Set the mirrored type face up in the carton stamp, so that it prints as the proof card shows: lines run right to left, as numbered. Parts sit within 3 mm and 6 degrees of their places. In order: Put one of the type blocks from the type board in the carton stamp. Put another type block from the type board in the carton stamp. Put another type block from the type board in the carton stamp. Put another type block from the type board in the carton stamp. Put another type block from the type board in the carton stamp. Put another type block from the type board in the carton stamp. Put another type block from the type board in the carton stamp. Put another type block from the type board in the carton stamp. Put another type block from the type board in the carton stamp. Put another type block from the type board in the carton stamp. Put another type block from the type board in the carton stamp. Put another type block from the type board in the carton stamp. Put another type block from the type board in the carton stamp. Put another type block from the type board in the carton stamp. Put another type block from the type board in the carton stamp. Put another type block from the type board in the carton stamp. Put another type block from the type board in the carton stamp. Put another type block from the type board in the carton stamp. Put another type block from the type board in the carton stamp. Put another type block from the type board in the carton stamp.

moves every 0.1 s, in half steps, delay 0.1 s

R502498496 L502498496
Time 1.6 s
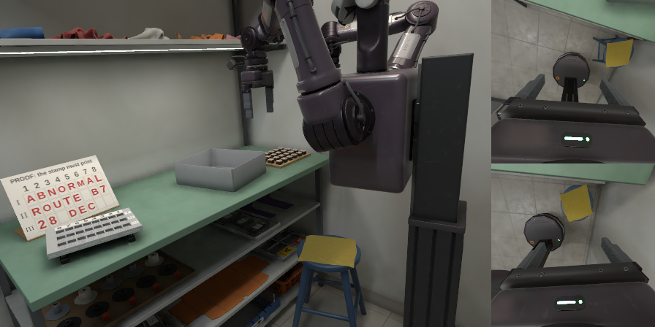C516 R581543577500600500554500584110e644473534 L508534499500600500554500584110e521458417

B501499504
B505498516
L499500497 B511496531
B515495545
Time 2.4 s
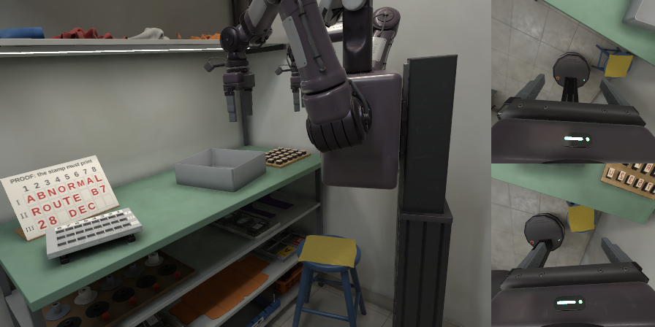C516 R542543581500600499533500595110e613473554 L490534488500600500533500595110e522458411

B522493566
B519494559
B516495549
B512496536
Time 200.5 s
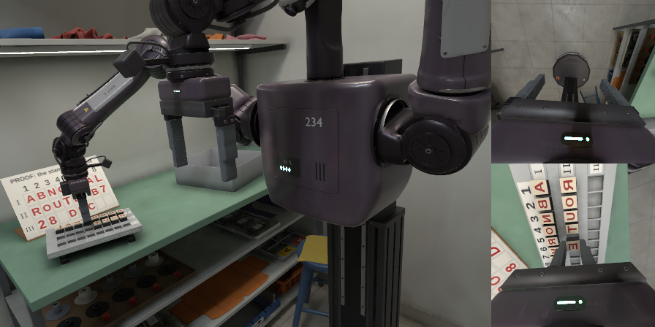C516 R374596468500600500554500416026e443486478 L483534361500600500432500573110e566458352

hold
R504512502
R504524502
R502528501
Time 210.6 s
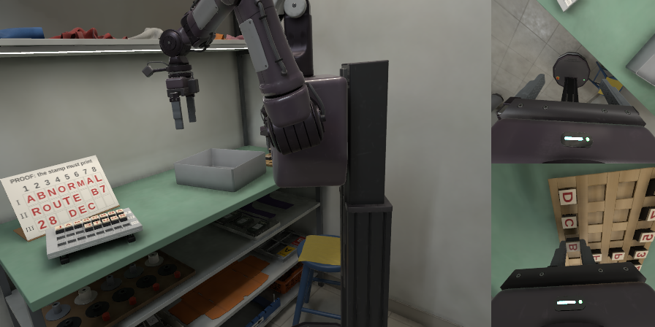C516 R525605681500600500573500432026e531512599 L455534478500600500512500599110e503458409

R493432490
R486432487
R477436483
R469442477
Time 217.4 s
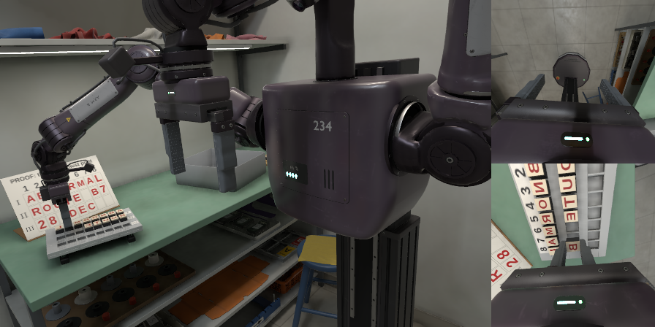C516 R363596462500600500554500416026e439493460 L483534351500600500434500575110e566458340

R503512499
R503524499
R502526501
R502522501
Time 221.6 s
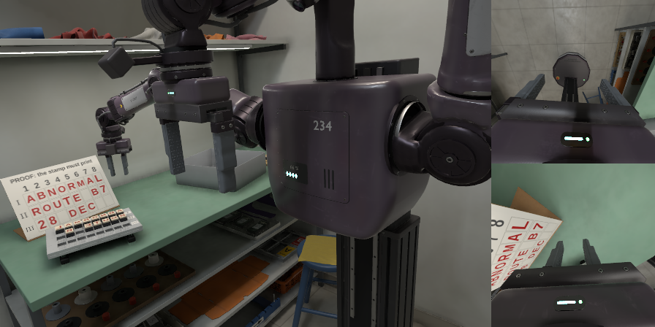C516 R375584537501600500600499508038e445504486 L483534350500600500434500575110e566458340

B499499498
B496498490
B492496479
R505498502499500502500 B487494468
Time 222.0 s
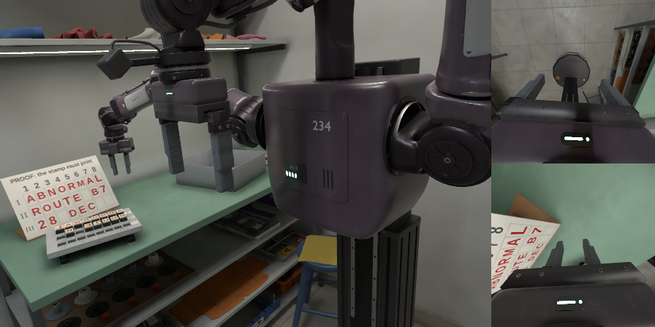C516 R379584544501600500600499505038e448504491 L482534354500600500437500577110e564458341

B483492458
B479490450
B476489442
B473488435
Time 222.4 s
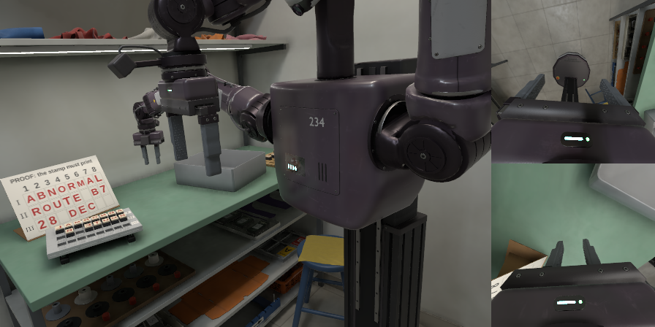C516 R405584578500600500599500490038e466504515 L478534375500600500449500586110e558458349

B471487430
B470487427
B469487424
B468487423
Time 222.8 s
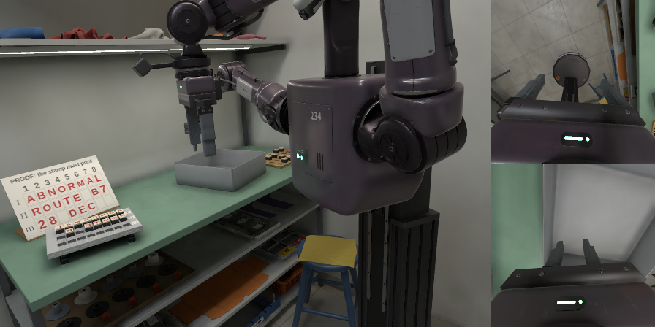C516 R454584620500600500595500467038e498503545 L478534406500600500470500595110e550458363

B469487425
B470487428
B471487431
B474488436
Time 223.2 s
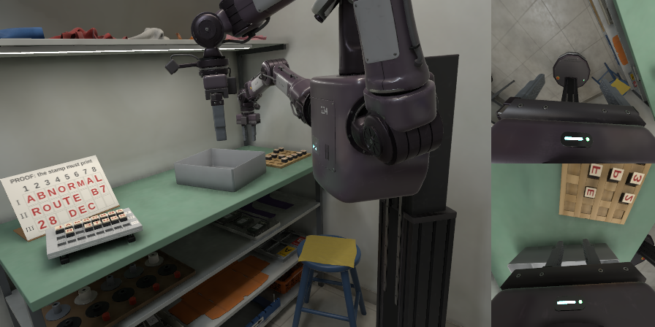C516 R510584650500600500585500447038e536503567 L486534436500600500492500600110e545458378

B477490443
B480491451
B484492460
B488494470
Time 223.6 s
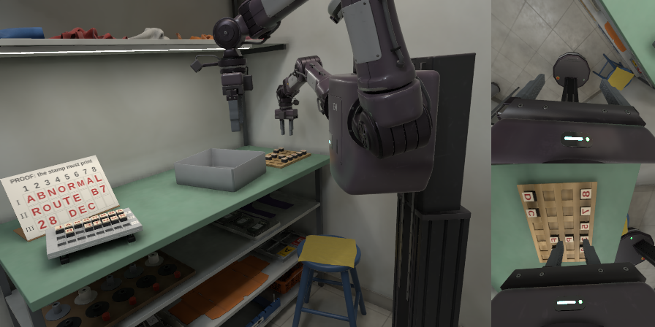C516 R552584663499600500575500434038e565503577 L494534455500600500508500600110e544458388

B493497481
B497499492
hold
hold
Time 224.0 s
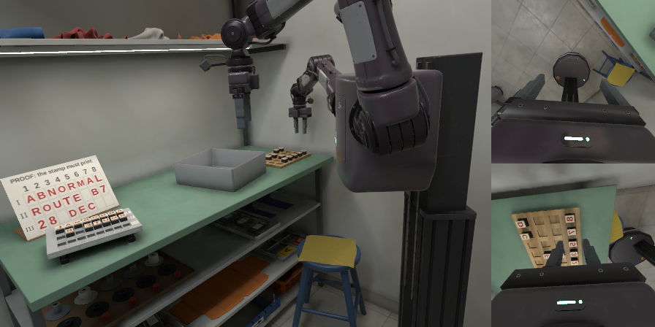C516 R562584665500600500573500432038e571503578 L496534459500600500512500599110e544458391

hold
hold
R499522497
R492548494
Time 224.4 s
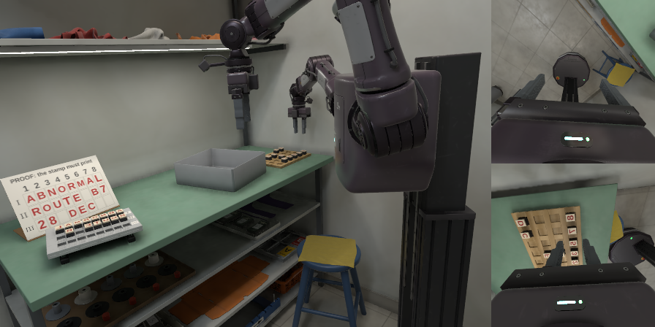C516 R561586665500600500573500432038e571505578 L497534459500600500512500599110e544458391

R494574493500498500500
R495590496
R499586497
R502568496
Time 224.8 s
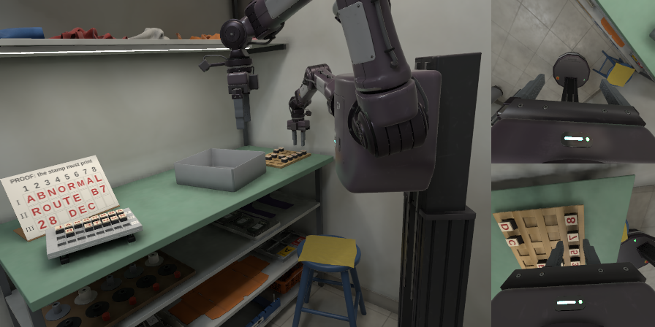C516 R559605665500600499574500432038e570515581 L496534459500600500511500599110e544458391

R502544495
R502524495
R502508496
hold
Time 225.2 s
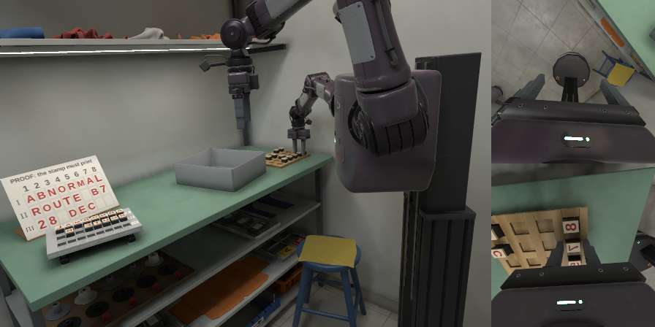C516 R560612665500600500574500432038e570520582 L496534459500600500511500599110e544458390

hold
R502496495500500500482
hold
hold
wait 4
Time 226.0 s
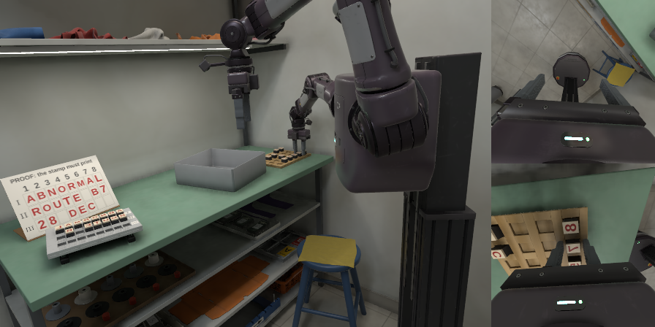C516 R560612665500600500574500432034e570520582 L496534459500600500511500599110e544458391

hold
hold
R502486495
R502474495500500500493
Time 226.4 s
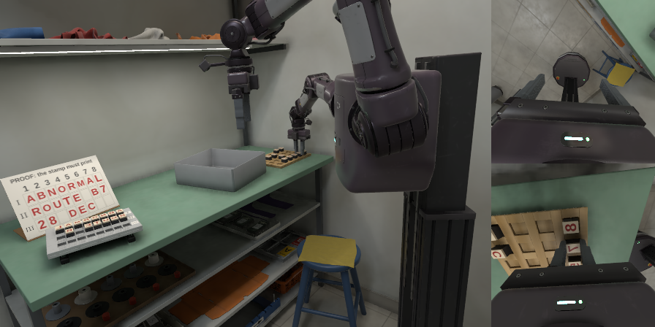C516 R560612665500600500574500432026e570520582 L496534459500600500511500599110e544458391

R501456494502500501504
R499442493
R495434491500500500500
R492434490
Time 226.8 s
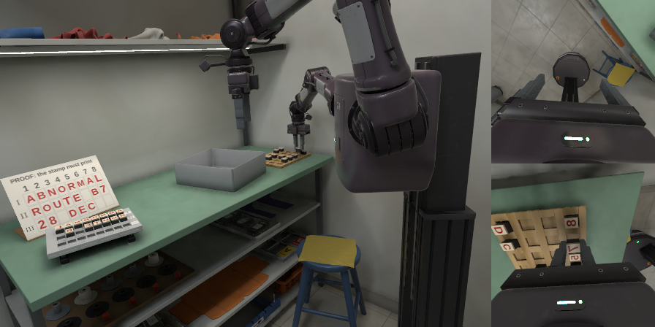C516 R559602664499600500573501432026e569511580 L496534459500600500511500599110e544458391

R485434484
R477438478
R468446474
R459456470500502500500
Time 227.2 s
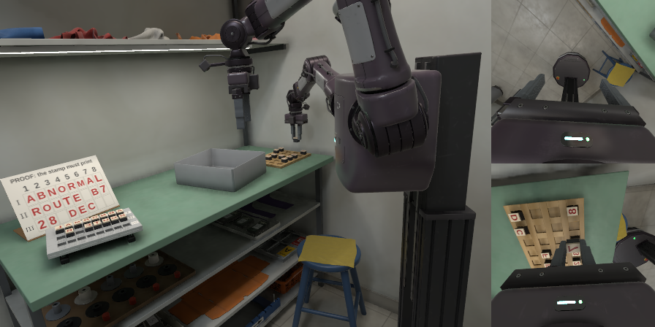C516 R555588661500600500574501432026e567500576 L496534459500600500511500599110e544458391

R452470465500514500500
R447480462500526500500
R447490462500530500500
R446494460500532500500
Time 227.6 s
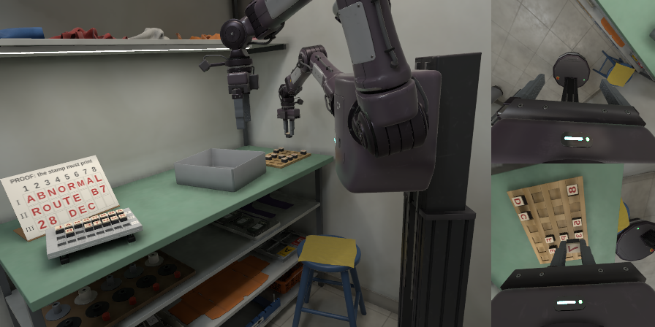C516 R543583654500600501564501423026e562492571 L496534459500600500511500599110e544458391

R446496460499532502500
R447496462499530502500
R451498467500530500500
R461498471500532500500
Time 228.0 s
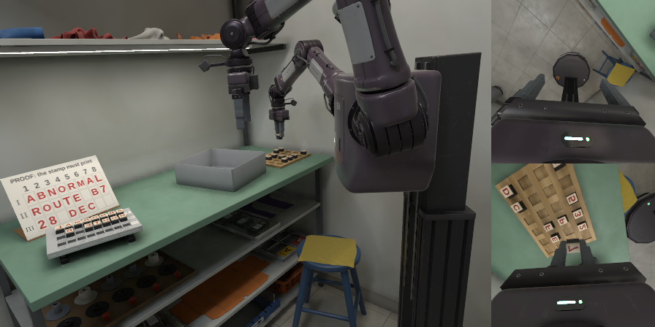C516 R531582646500600500543500410026e558488567 L496534459500600500511500599110e544458391

R472498479500532500500
R484498486500528500500
R495498491499516502500
R500496496
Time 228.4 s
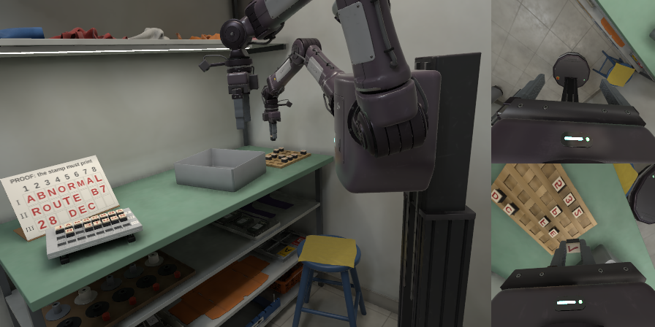C516 R525583642500600500522500402026e557487566 L496534459500600500511500599110e544458391

R503496497500502500500
hold
R501498498
hold
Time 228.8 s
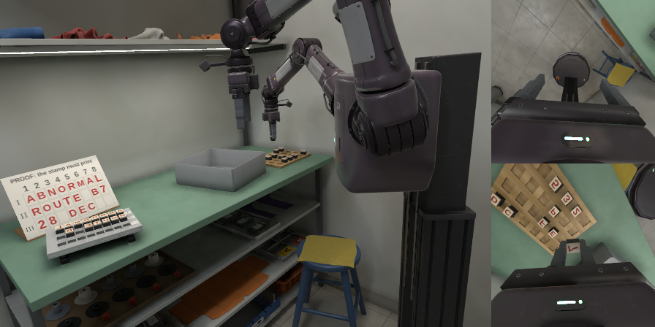C516 R525582642500600500521500402026e557488566 L496534459500600500511500599110e544458391

B500500501
B502501506
B506503515
B511505526
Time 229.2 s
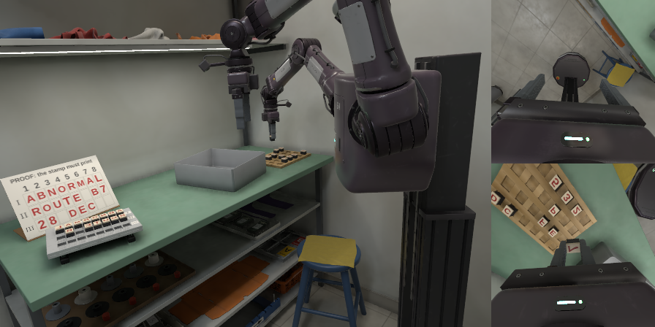C516 R523583641500600500522500402026e554488565 L496534458500600500510500599110e544458389

B515507536
B519509545
L500500496 B522511553
B524513561
